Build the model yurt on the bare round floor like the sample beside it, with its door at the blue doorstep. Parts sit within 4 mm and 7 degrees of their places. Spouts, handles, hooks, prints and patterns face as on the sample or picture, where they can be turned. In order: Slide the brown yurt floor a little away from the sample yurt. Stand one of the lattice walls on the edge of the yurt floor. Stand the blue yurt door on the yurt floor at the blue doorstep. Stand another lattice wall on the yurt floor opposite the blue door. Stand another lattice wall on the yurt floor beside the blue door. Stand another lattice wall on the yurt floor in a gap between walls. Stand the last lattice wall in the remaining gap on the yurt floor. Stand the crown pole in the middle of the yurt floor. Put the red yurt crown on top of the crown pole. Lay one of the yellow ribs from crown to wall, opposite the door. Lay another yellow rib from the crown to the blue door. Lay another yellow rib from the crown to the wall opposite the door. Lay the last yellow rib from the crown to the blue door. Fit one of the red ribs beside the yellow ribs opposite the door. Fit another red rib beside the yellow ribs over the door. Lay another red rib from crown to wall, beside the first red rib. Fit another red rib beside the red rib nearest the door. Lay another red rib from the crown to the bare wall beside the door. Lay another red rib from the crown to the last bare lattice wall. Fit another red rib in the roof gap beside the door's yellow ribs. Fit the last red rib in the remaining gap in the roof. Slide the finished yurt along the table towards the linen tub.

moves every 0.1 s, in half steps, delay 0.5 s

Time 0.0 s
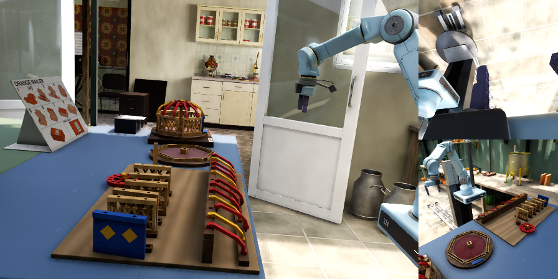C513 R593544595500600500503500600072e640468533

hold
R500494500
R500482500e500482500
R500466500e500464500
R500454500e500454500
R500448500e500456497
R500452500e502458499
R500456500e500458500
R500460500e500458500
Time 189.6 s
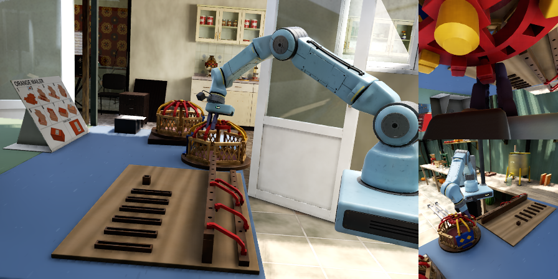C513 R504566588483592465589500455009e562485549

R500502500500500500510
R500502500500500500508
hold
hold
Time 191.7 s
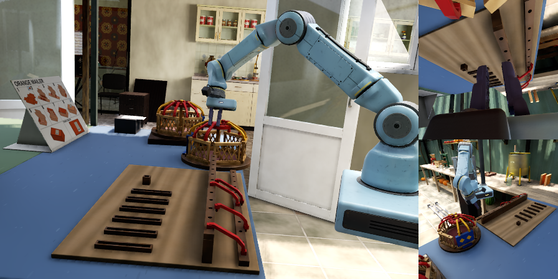C513 R507559566495592462599500486017e563473539

R514512382502450499500
R514512382502450499503
R514512382500450500500
R515514381500450500500
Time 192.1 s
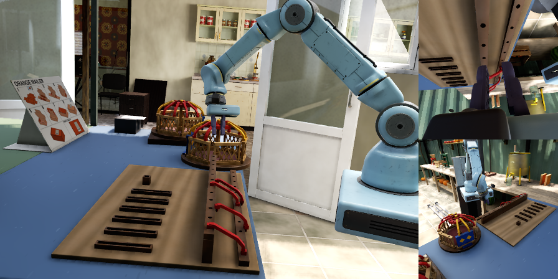C513 R510562539510592462597499524017e563466528

R515512383500450500500
R514512382500450500500e487502445
R514512385500450500500
R512514383500450500500
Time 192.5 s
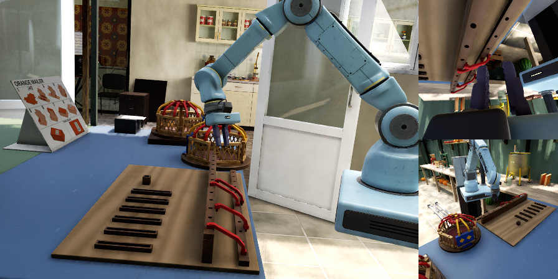C513 R514565510524592470578499562020e560462512

R513514380500450500500
R512512383500450500500
R512512389500452500500
R512514392500454500500
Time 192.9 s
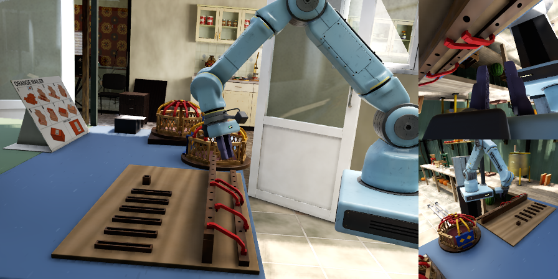C513 R517568488533592480554499584020e558462503

R510514401500458500500
R508514421501466502500
R507518441500476500500
R503520458500482500500
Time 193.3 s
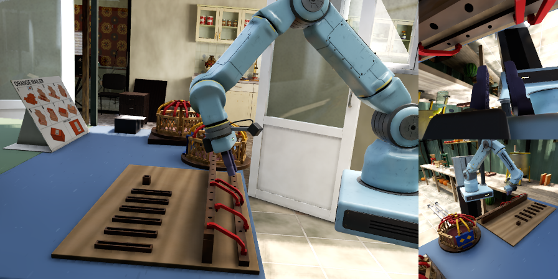C513 R520570462538592494518499598020e555465488

R500518479
R500512494
hold
hold
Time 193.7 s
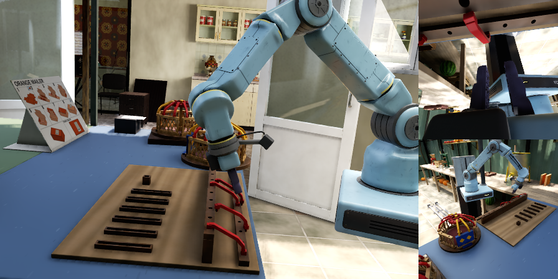C513 R522574441538592506487499599020e552471472

hold
R497510508
R492520515
R493530517
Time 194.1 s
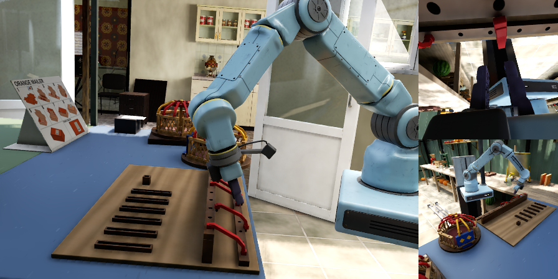C513 R522577438537592508483499598020e551473469

R493534514498500501500
R497534508
R498528504
R500518503
R500510503
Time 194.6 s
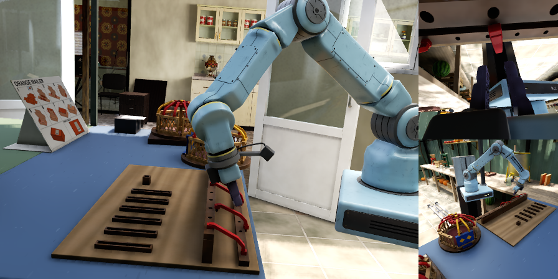C513 R521579440537592508483499599020e550474470

hold
hold
R499500498500500500480
hold
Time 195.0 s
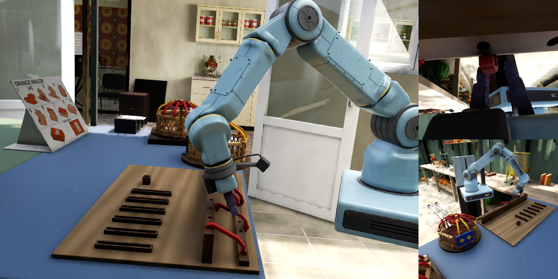C513 R520586442537593507483499599020e547478471

R500500500
hold
hold
hold
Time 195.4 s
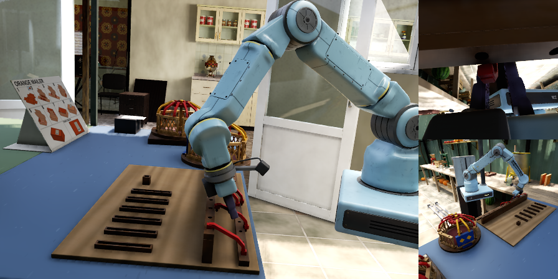C513 R520587442537593507483499599020e547479471

hold
hold
R500484500
R501468504
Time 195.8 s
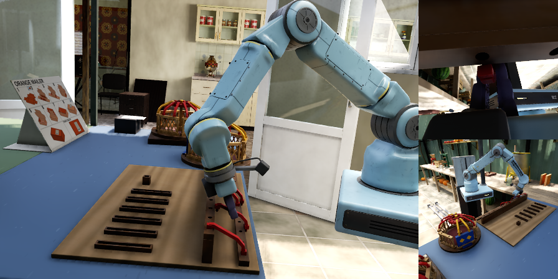C513 R520587442537593507483499599009e547479470

R501462531500494500500
R500462564500486500500
R496462593500478500500
R496466612500474500500
R497470622502472499500
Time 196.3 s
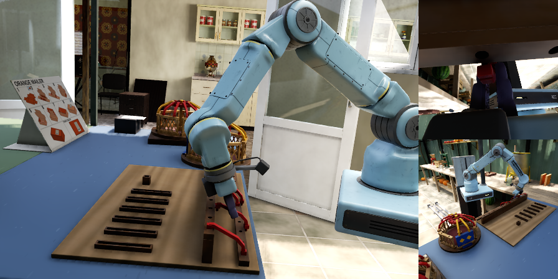C513 R520586442537593507483499599009e547478471

R497472622502472499500
R497472619500472500500
R497474619500472500500
R496472623500472500500
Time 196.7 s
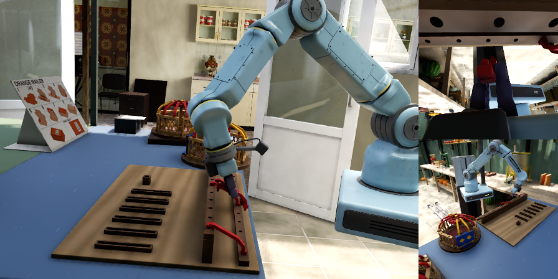C513 R520578455536593510474500596009e551471478

R496472623501472502500
R497472622501472502500
R497472619502472499500
R496472620502472499500
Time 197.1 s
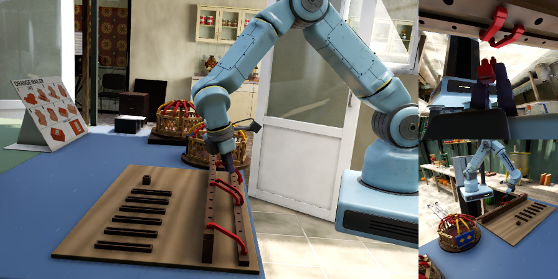C513 R519571481533593517454500589009e556464491

R496472620500474500500
R497472622500472500500
R496472620500472500500
R494470619500472500500
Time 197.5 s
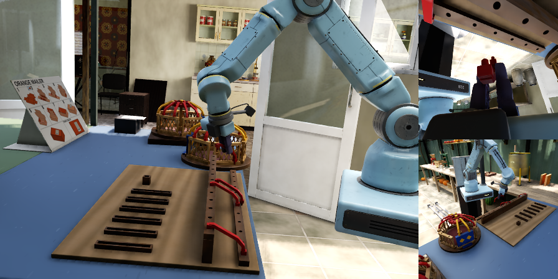C513 R518565508528593524436500577009e561459502

R496470620501472502500
R496472620501472502500
R497472622500472500500e521508558
R496472620500472500500e520512560
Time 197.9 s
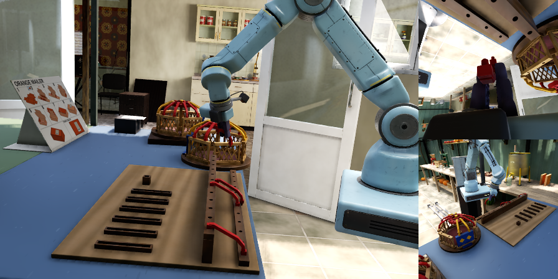C513 R518559534523593529421500562009e566457513

R496472620500472500500e519514555
R496472620502472499500e517518557
R496474620502472499500
R496474620500470500500
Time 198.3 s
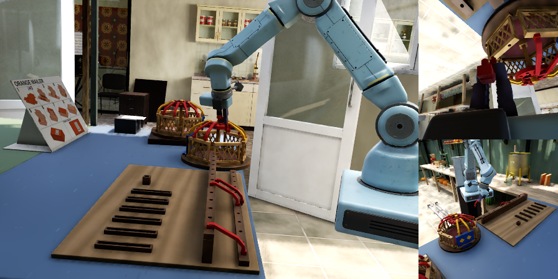C513 R517553560516593533410500544009e571457523

R495480616500472500500
R496506612501474502500
R496534599501476502500
R498556574500482500500
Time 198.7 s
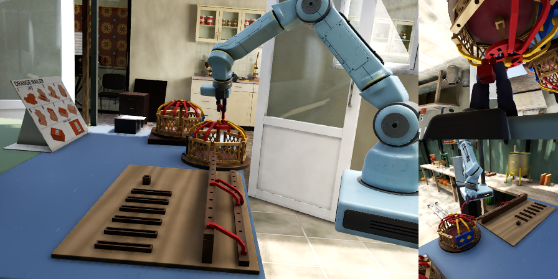C513 R516547586510593536403501524009e575460536

R497570542500490500500
R497566518
R498552507500498500500
R500532500500498500500
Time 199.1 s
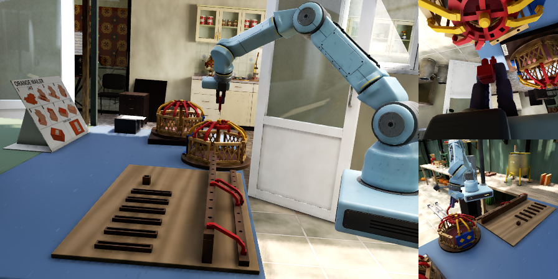C513 R515544612502593537400501504009e577468550

R499516498
hold
R500502500
hold
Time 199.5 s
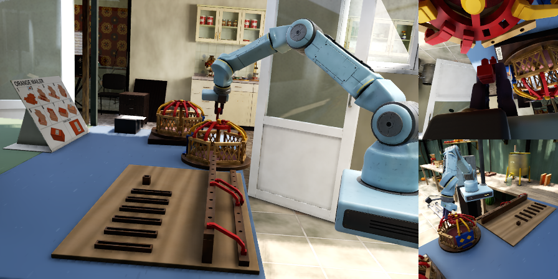C513 R514557623499593537400501495009e576479558

hold
hold
R500502503
R500506506
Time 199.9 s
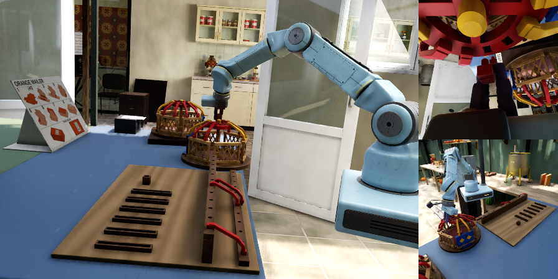C513 R514562623498593537400501494009e575481559

R498510507497500500500
R498510507
R498510507498502501500
R498508507498502501500
R498508504
R500510500
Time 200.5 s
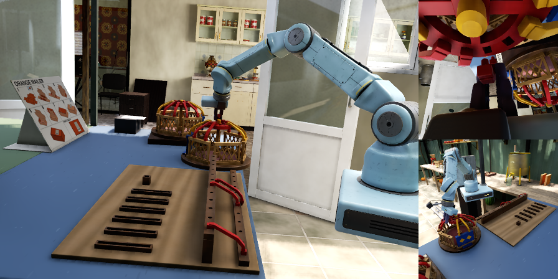C513 R514563624498593537400501494009e575481560

R500512500
R500512500
R500510500
hold
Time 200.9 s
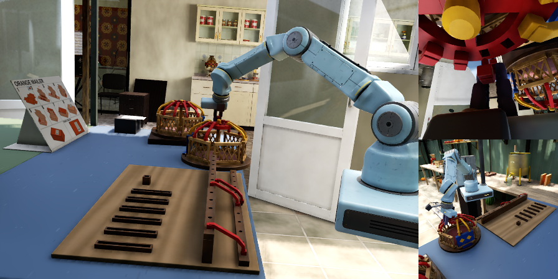C513 R514565626498594535400500495009e574484561

R500502500
hold
hold
R500500500500500500510
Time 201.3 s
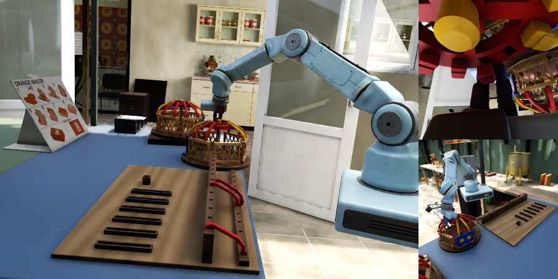C513 R514567626498594535400500495009e574485562

R500500500500500500508
hold
hold
hold
hold
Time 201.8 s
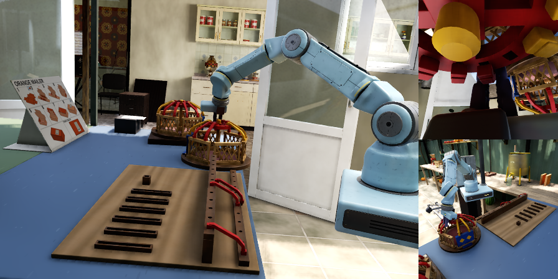C513 R514568626498594535400500495009e574486562

R503492500
R504482499
R503464500
R502448496
R502438477500506500500
R502440451500512500500
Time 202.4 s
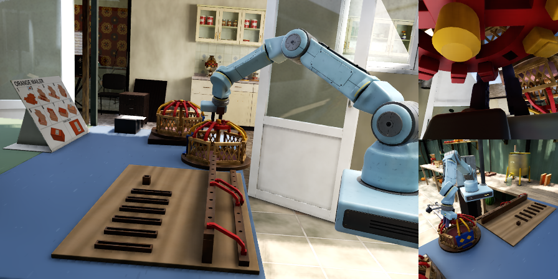C513 R514568626498594535400500495017e574486562

R499460416500518500500
R501484388500524500500
R502502374500528500500
R502510371500530500500
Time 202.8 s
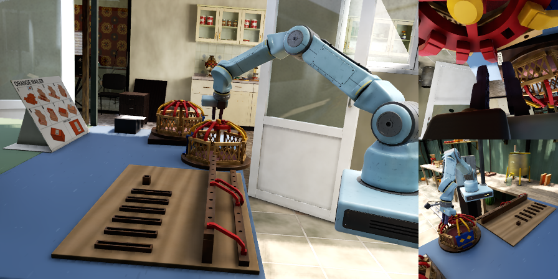C513 R514561625498594535400500495017e575482560

R502514374499528498500e487468440
R502516374499528498500
R500514375500528500500
R500514372500528500500
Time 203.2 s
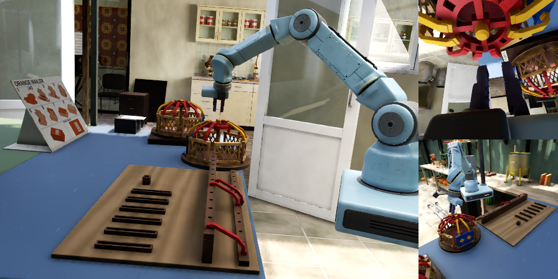C513 R515552609502594535400500508017e575469549

R500514372500528500500
R502516374500530500500
R500516375500528500500
R502514374499528498503
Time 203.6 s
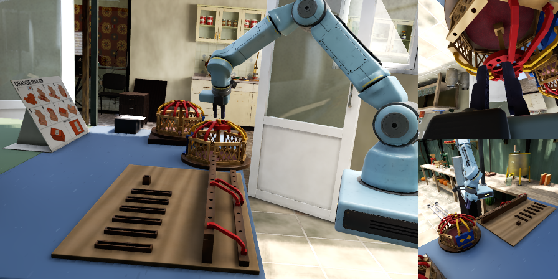C513 R515555577511593534405500532017e571460531

R501514370499528498503
R502514374500528500500
R500516372500528500500
R502514374499528498500
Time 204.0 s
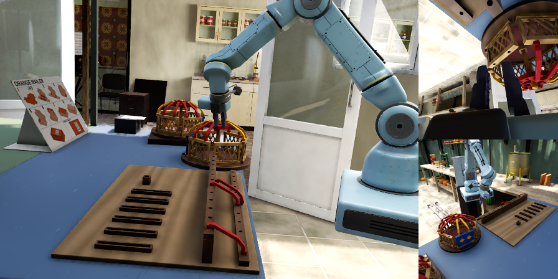C513 R515557553517593532413499549017e569458521

R500514372499528498500
R500514372500528500500
R501514370500528500500
R499514371499528498500
